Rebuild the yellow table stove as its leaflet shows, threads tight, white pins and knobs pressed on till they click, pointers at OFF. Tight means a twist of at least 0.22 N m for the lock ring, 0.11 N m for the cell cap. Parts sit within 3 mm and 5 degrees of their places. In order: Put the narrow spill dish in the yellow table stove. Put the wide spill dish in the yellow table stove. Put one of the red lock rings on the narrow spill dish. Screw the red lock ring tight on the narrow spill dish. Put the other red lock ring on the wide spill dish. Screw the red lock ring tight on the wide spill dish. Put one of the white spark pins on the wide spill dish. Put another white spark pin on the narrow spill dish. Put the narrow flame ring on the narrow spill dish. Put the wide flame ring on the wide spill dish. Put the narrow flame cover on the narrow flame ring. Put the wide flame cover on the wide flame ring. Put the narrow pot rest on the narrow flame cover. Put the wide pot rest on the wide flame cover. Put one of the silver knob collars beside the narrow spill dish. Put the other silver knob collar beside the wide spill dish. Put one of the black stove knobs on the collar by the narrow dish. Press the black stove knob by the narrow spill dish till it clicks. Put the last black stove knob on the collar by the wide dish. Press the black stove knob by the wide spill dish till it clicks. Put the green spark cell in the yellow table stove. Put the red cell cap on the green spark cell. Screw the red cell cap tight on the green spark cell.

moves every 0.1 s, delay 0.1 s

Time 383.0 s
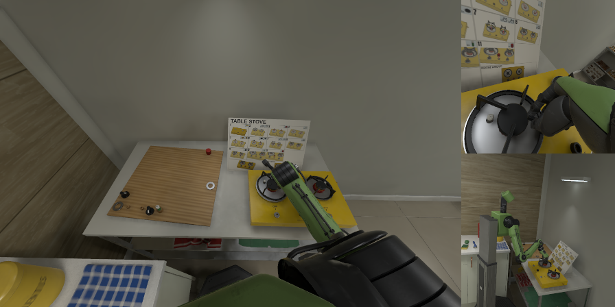C548 R555651337488599502584509554000t515539624i528551625m504555624r490538559e578623262 E482548

R499501499
R499501499500498500500
R498502500
R498502500500498501500
R498502500
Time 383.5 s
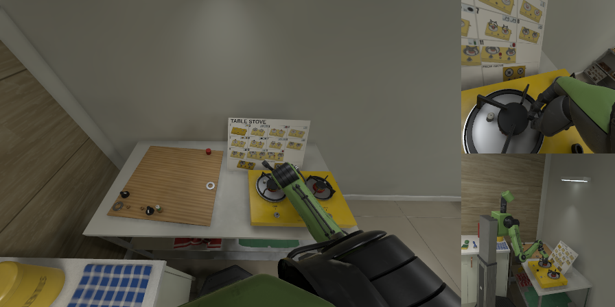C548 R555652337488599502583509556000t515539624i528551625m504555624r490538559e578623261 E482548

R499502500
R499502500500499500500
hold
hold
hold
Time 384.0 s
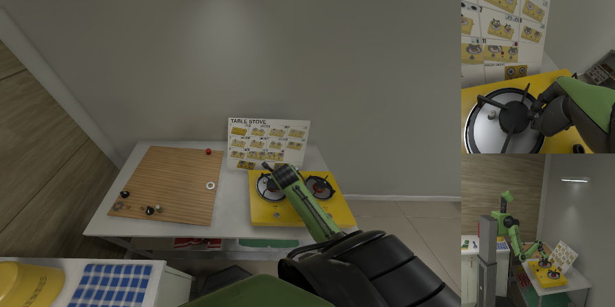C548 R555653337488599502581509557000t515538624i528551625m504555624r490538559e578623261 E482548

Rt503518493i496492497m500493497
Rt500501500i500499500m500499500
Rt500499500i500502500m500501500
R499501500t500498500i500503500m500503500
Rt501497499i501506500m500504500
Rt501494499i502512500m500509500r500500502
Ri498510500m501508501r500501504
Rt500496500m502504501r500501505
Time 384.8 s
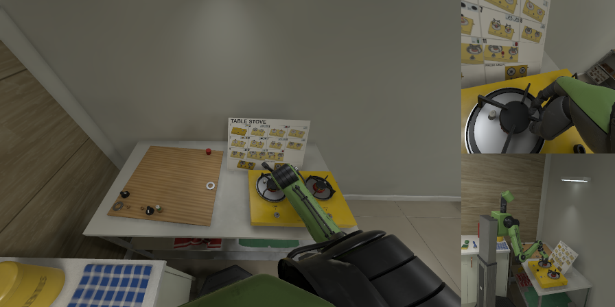C548 R555653337487599502581509557013t515533624i529560625m504562624r490538559e578623261 E482548

Ri496501500m502500501r500501504
Ri497500500r500501504
hold
Rr500501502
hold
hold
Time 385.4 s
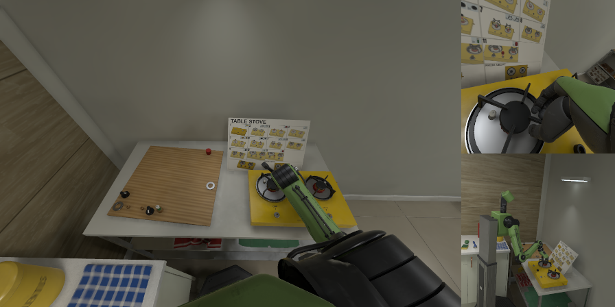C548 R555653337487599502581509557018t515530624i524564625m506563625r490540566e578624260 E482548

R500495500500493497500t500499500m500501500
R499490500500486495500
R499488500500483493500
R499488500500483493500
R498486500500487494500
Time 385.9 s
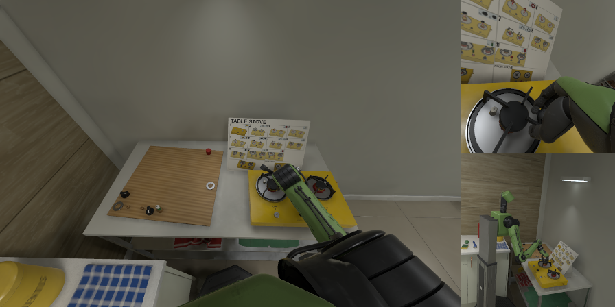C548 R555649337494600500570504571020t515529624i524564625m506564625r490540566e580622260 E482548

R498485500500491496500
R499489500500496497500
hold
R500499500500500500500
hold
Ri500501500
Rt500496501i499507501m500497498
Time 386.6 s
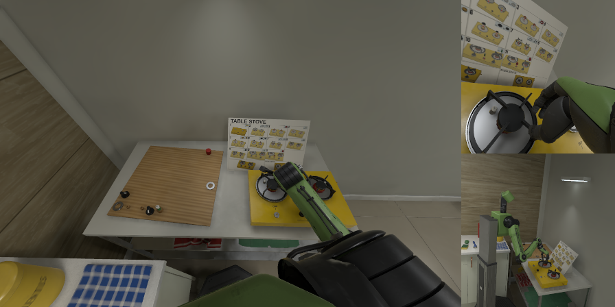C548 R555644337500600500562500579020t515529624i524564625m506564625r490540566e582621261 E482548

Rt499483503i497520503m499485486
Rt500469501i495532501m499479468
Rt500465498i492532497m500485459
Rt500474496i494523495m501494464
Rt500486497i496511497m501500481
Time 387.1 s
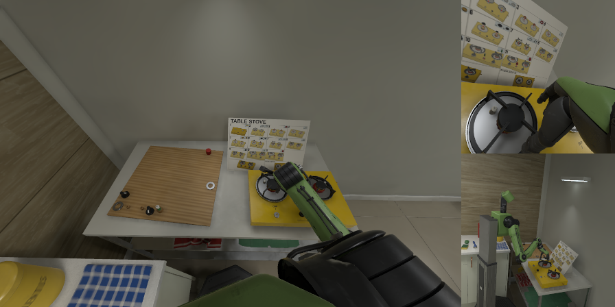C548 R555644337500600500562500579058t515497625i518598626m505543588r490540566e582621261 E482548

Rm501500492
hold
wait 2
B500500502
B500500512
B500500529
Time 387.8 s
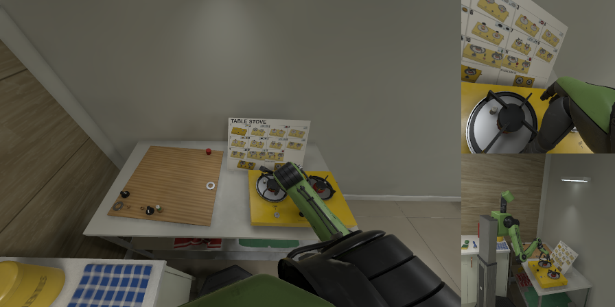C548 R555644337500600500562500579071t515488623i516605624m507544575r490540566e582621261 E482548

R499500501 B500500545
R498500501 B500500553
B500500549
B500500536
hold
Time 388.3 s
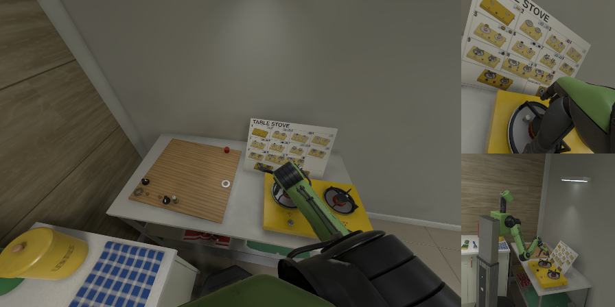C548 R555644337500600500562500579071t515488623i516605624m507544575r490540566e582621260 E482548

R501500499
hold
hold
hold
hold
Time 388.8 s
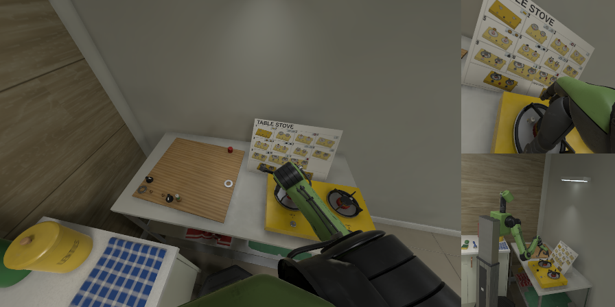C548 R555644337500600500562500579071t515488623i516605624m507544575r490540566e581621261 E482548

R490500503500493500500t500510501i499496501
R480500506500485500500t500516501i499489502
R472500508500481500500t500516497i500485501
R469500509500480500500t500513491i500486496
R467500510500480500500t500508490i500490491
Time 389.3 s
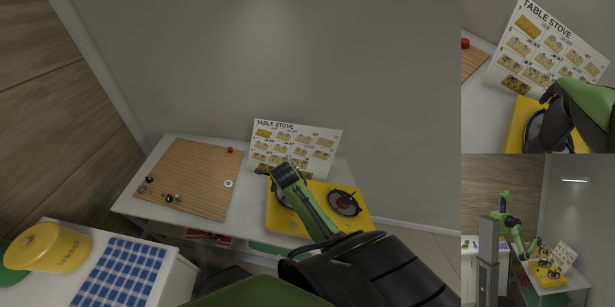C548 R547644340500600500544500590048t515505623i515592626m507544575r490540566e577624261 E482548

R464500511500480500500t500502495
R462500512500480501500t500503494i500497492
R460500512501481501500t500504496i500498500
R457500513501480501500t501510495i501493501m500500498r500500498
R455500513500480500500t500502499i500498500m500500499r500500499
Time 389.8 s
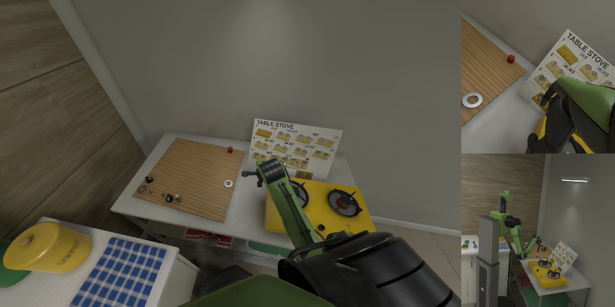C548 R530644345500600500514500599036t515512612i515583615m507544575r490540566e559630264 E482548

R453500514500480500500t500505499i501493497m500500498r500500498
R452501514500481500500t500508499i501489496m500500497r500500497
R450505514500481501500t501513498i502486496
R451510514500482501500t501509498i501492497m500500497r500500497
R462522510500486500500t500489501i499511499m500500503r500500503
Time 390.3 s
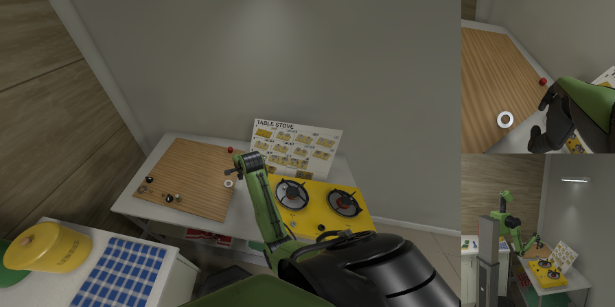C548 R506645352500600500479500598019t515523610i516570613m507544571r490540563e536632270 E482548

R477531506501492500500r500500504
R490535502
R497532500
R500526499500500500500
R500519499
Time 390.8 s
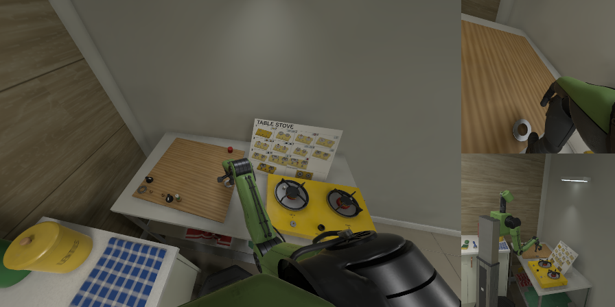C548 R495661356500600500466500594035t516513611i515581612m507544574r490540566e528632268 E482548

R499510500
R500504500
hold
hold
hold
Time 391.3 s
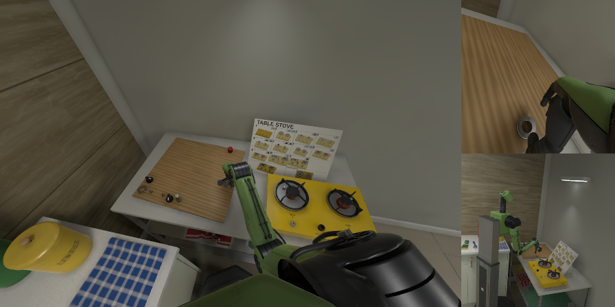C548 R495665355500600500466500594035t516512611i515581612m507544574r490540566e529632266 E482548

hold
hold
R501499500
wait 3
R500510501
R500519502500501500500
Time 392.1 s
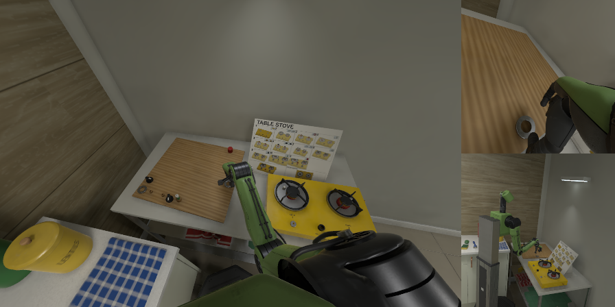C548 R495664355500600500466500594035t516512611i515581612m507544574r490540566e529632266 E482548

R500523501
R500521501
R500518500
R500515500
R500512500
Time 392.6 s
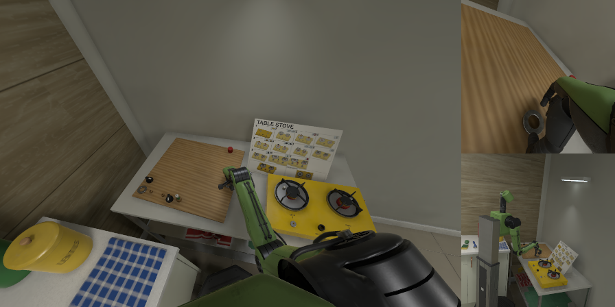C548 R495674356500600500466500594035t516512611i515581612m507544574r490540566e530633266 E482548

R500510500
R500506500500501501500
hold
R500502499500500500500
Ri500501500
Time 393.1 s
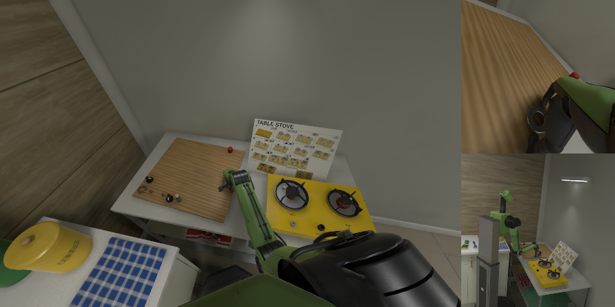C548 R495678356499600500467499594035t515512611i515581612m507544574r490540566e530633265 E482548

hold
Rt501504496i501497496
Rt501505496i501495496
R500500500
Rt500504499i500496499
Rt500505500i500495500
